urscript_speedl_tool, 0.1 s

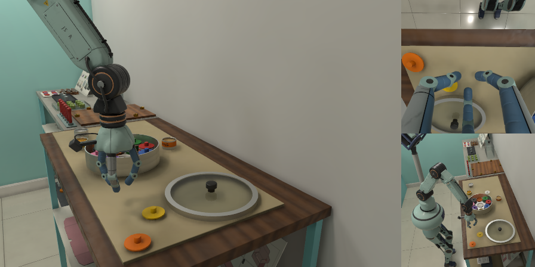R -201 353 709, 0 100 1, -4 -1 100, 31, tips 0 -24 147, 20 12 146, -21 12 147. Base. Camera 444, 0 30 95, 100 -1 0

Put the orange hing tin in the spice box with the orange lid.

speedl(in_tool([-0.095, -0.205, 0.020, 0.00, 0.00, 0.00]), a=5)
rq_move(198)
set_thumb([0.000, 0.000, 0.000])
set_index([0.000, 0.000, 0.000])
set_middle([0.000, 0.000, 0.000])
set_base([0.000, 0.000, 0.00])
